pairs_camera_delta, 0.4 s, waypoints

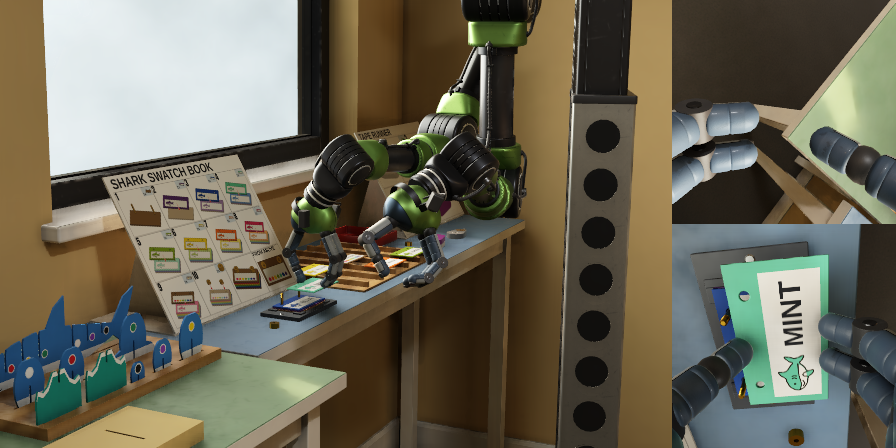R -42 99 1980, 0 98 18, 89 9 -45, 39, tips 0 -28 145, 12 29 147, -12 29 147. L 90 86 1575, -24 92 -31, -92 -31 -23, 27, tips 0 23 129, 12 -22 131, -12 -22 131. Base. Camera 1270, 0 -98 -18

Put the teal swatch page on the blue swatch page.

R: position x=-8 y=+1 z=-5 rotation rx=-0.2 ry=-0.1 rz=+0.0 grip=-15 thumb thumb_x=+0 thumb_y=+11 thumb_z=-3 index index_x=+0 index_y=-9 index_z=-2 middle middle_x=+0 middle_y=-9 middle_z=-2 | L: position x=+0 y=+0 z=+0 rotation rx=+0.0 ry=+0.0 rz=+0.1 grip=+1 thumb thumb_x=+0 thumb_y=+0 thumb_z=+0 index index_x=+0 index_y=+0 index_z=+0 middle middle_x=+0 middle_y=+0 middle_z=+0 | base forward=+0 left=+0 turn_left=+0.0
